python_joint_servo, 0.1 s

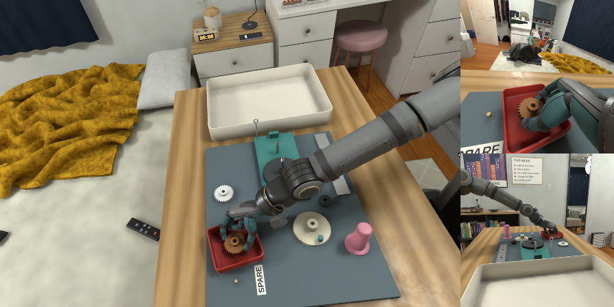R joints -33 75 -30 52 31 11 52, 720 218 37, 31 48 -82, 85 -53 0, 28, tips 13 11 105, 12 66 105, 5 38 53. Torso joints 545. Base. Camera 669 484 634, 6 -66 -75, -99 7 -14
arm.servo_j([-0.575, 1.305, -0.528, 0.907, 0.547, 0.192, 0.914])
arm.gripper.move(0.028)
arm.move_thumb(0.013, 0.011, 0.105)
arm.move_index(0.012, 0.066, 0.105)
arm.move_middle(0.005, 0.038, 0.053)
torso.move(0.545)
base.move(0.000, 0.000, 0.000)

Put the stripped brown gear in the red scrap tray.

arm.servo_j([-0.571, 1.325, -0.524, 0.898, 0.548, 0.180, 0.916])
arm.gripper.move(0.013)
arm.move_thumb(0.014, 0.029, 0.102)
arm.move_index(0.014, 0.050, 0.102)
